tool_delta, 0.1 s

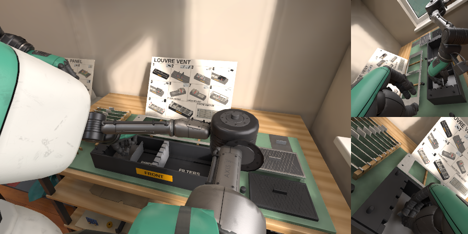R -190 446 497, 2 100 8, 25 -8 96, 0, tips 15 40 125, 23 54 125, 6 54 125, -10 43 56, -22 42 51. L -347 233 542, 20 98 2, -97 20 -13, 14, tips 15 -32 124, 24 -61 126, 7 -61 125, -10 -40 66, -21 -39 59. Base. Camera 499, -1 52 85, 100 1 0

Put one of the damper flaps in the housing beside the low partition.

R500499510500500500500t501514495i499493497m500494497r500500500l501499501 L500500500500500500501t500500500i500500500m500500500r500499499l500500500 B500500500
